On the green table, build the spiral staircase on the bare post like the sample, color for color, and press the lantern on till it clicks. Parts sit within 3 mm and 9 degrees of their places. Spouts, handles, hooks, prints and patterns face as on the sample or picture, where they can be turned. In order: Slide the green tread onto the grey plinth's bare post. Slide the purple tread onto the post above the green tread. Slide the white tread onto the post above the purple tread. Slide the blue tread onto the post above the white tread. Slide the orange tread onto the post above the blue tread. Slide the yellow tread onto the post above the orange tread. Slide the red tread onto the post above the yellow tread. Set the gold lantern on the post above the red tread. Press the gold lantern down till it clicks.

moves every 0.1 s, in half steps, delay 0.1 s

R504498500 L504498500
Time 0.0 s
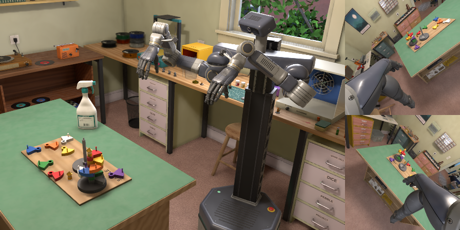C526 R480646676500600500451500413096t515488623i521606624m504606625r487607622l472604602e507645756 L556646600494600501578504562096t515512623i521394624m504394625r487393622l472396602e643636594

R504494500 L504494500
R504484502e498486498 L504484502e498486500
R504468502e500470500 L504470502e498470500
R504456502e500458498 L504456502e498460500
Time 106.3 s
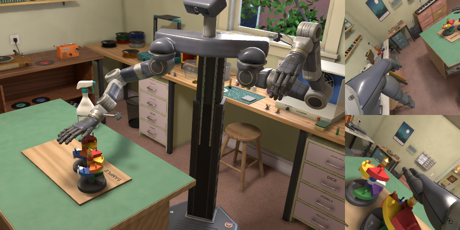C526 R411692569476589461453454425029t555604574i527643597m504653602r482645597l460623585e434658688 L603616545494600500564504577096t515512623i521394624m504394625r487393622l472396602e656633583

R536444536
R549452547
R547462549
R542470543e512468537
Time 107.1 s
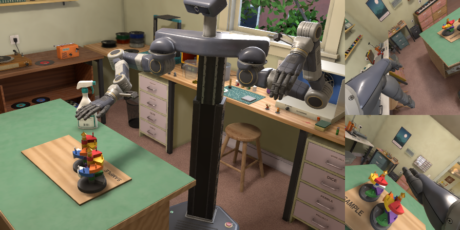C526 R428674586475588460453453425029t555604574i527643597m504653602r482645597l460623585e435636702 L604616546494600500564504577096t515512623i521394624m504394625r487393622l472396602e656633583

R515492515e500442498
R506496506e500476496
hold
hold
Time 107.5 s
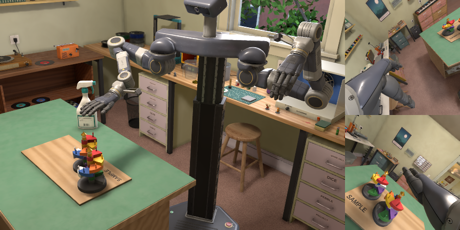C526 R431672588475588460453453425029t555604574i527643596m504653602r482645597l460623585e435619702 L604616546494600500564504577096t515512623i521394624m504394625r487393622l472396602e656633583

hold
R502500502
hold
Rt501500500i500500501
Rt515488507i498494508m500497503r500499501
Rt523462524i497485516m500484513r501493508l502498503
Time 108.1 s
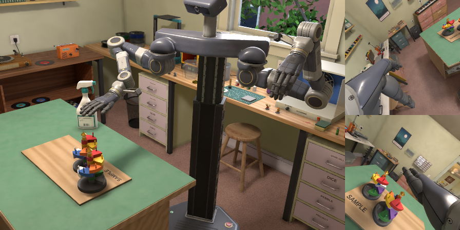C526 R431672588475588460453453425029t556604574i527643597m504653602r482645598l460623585e435619702 L604616546494600500564504577096t515512623i521394624m504394625r487393622l472396602e656633583

Rt510431542i495469524m500473519r503485513l504494507
Rt472411545i496469521m500463518r504471520l508487513
Rt441416528m500473511l510486513
Rt451447511i499489505m500483505r502484508l509486512
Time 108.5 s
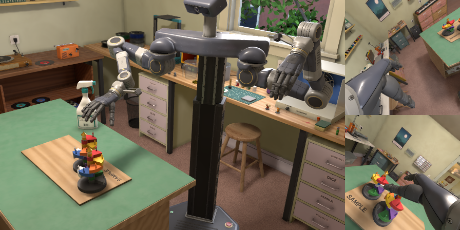C526 R431672588475588460453453425073t560528621i522612622m504620623r486624615l466614594e435619702 L604616546494600500564504577096t515512623i521394624m504394625r487393622l472396602e656633583

Rt469473498m500491501r501488505l504493505
Rt488490497l501497503
hold
Rt497498499m500499500l501500500
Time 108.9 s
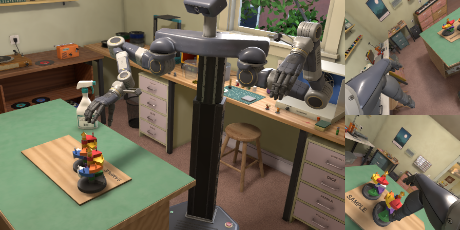C526 R431672588475588460453453425096t517489623i521606624m504607625r487608622l471605602e435619702 L604616546494600500564504577096t515512623i521394624m504394625r487393622l472396602e656633583

hold
Rt499500500
hold
hold
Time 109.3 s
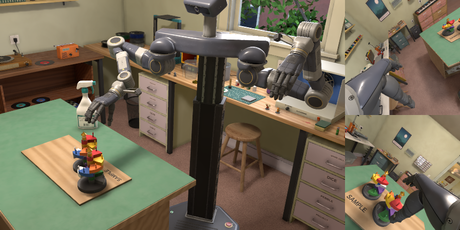C526 R431672588475588460453453425096t515487623i521606624m504607625r487607622l472602604e435619702 L604616546494600500564504577096t515512623i521394624m504394625r487393622l472396602e656633583

hold
hold
hold
hold
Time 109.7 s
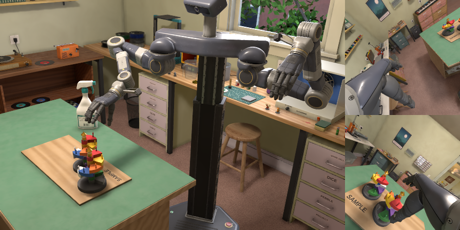C526 R431672588475588460453453425096t515488623i521606624m504607625r487607622l472602604e435619702 L604616546494600500564504577096t515512623i521394624m504394625r487393622l472396602e656633583

hold
hold
hold
hold
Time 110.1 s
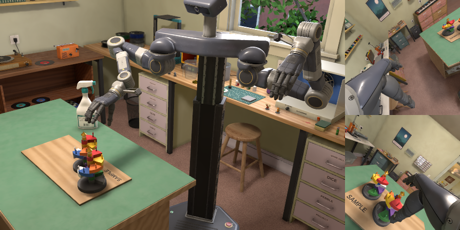C526 R431672588475588460453453425096t515488623i521606624m504607625r487607622l472602604e435619702 L604616546494600500564504577096t515512623i521394624m504394625r487393622l472396602e656633583

done
